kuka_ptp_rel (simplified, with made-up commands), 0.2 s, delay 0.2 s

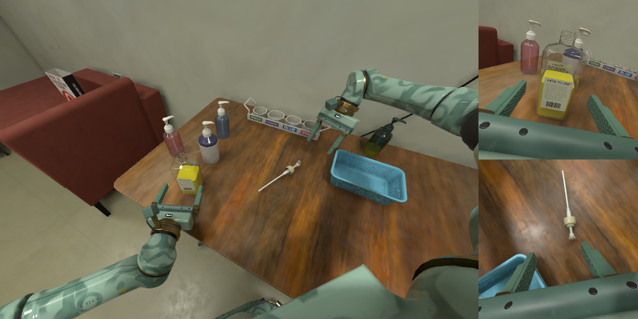R joints 92 67 -93 69 -97 105 36, 492 -448 136, -13 42 -90, 94 34 3, 72. L joints 50 34 -90 112 -28 -69 -65, 505 37 89, 91 -38 -13, -39 -92 -2, 100. Torso joints 272. Base. Head -20 48. Camera 168 -27 555, 63 -23 -74, -34 -94 0

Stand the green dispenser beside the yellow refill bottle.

R: PTP_REL {A1 4.01, A2 3.23, A3 -0.86, A4 1.15, A5 -8.11, A6 0.62, A7 -4.02}
L: PTP_REL {A1 -0.01, A2 0.02, A3 0.00, A4 0.05, A5 -0.01, A6 -0.03, A7 -0.01}
